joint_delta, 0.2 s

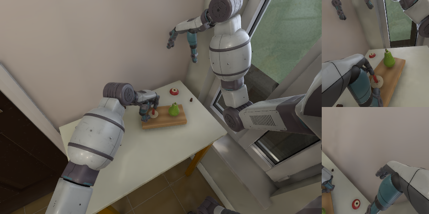R joints 42 20 15 130 25 -115 2, 593 -361 278, 0 0 -100, 100 0 0, 119, tips 21 -14 152, 30 130 154, 6 130 155. L joints 63 22 -61 101 65 -67 -8, 556 -143 54, -23 -7 -97, -30 95 0, 30, tips 24 -24 135, 24 -93 137, 9 -54 92. Torso joints 489. Camera 229 197 723, 38 -47 -79, -72 -69 6

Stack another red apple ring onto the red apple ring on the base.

R499500499500499501500500 L506523513498531501480507t498505507i498495507m500500500
